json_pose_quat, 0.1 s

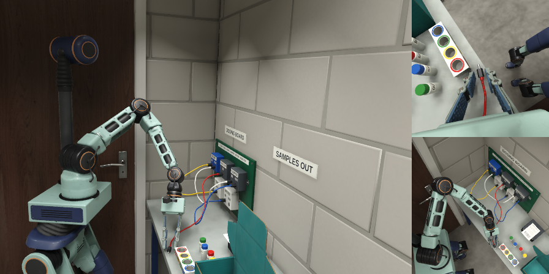R 394 7 26, 1 -48 -88, -100 -3 1, 29. Base. Camera 588 -1190 700, -5 98 -19, 100 6 4
{"arm": {"position": [0.394, 0.007, 0.026], "rotation": [0.176, 0.698, -0.672, 0.174], "gripper": 0.029}, "base": [0.000, 0.000, 0.000]}

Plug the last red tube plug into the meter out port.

{"arm": {"gripper": 0.000}}
